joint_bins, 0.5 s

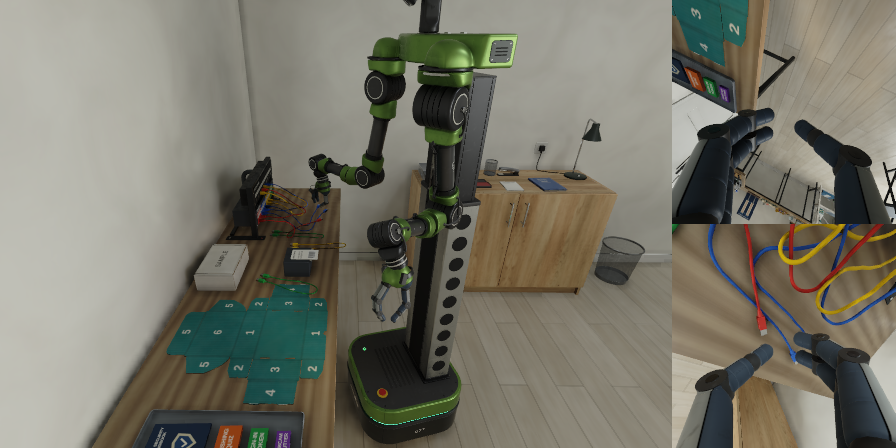R joints 60 4 89 -4 -109 1, 279 -601 893, 14 -38 -91, 47 -79 40, 23, tips 0 -21 145, 12 19 147, -12 20 147. L joints 33 -23 128 -28 -111 -35, 281 427 992, 33 34 -88, -94 6 -33, 22, tips 0 20 146, 12 -19 147, -12 -19 147. Torso joints 776. Base. Camera 607 1174 1706, -20 -86 -46, -97 23 -1

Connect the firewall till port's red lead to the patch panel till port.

128 155 71 129 123 130 47 128 128 128 128 128 128 128 128 128 128 128 128 128 128 128 44 128 128 128 128 128 128 128 128 128 128 128 128 128
